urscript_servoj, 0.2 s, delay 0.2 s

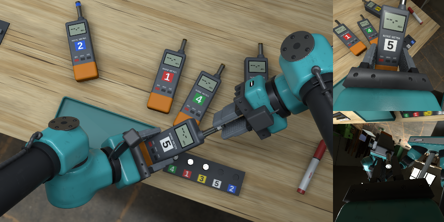R joints -8 44 73 35 87 30, 631 -81 194, -41 74 -53, -58 -66 -48, 19. L joints -6 33 111 87 31 -137, 580 38 128, 43 -77 -47, -88 -48 -1, 55. Camera 491 11 920, 21 2 -98, 11 -99 0
servoj([-0.1418, 0.7710, 1.2685, 0.6064, 1.5230, 0.5318]) # right
rq_move(203) # right
servoj([-0.1085, 0.5709, 1.9398, 1.5200, 0.5363, -2.3991]) # left
rq_move(107) # left

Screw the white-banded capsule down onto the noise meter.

servoj([-0.1430, 0.7714, 1.2674, 0.6028, 1.5240, -0.3226]) # right
servoj([-0.1079, 0.5704, 1.9399, 1.5215, 0.5382, -2.4005]) # left
rq_move(134) # left
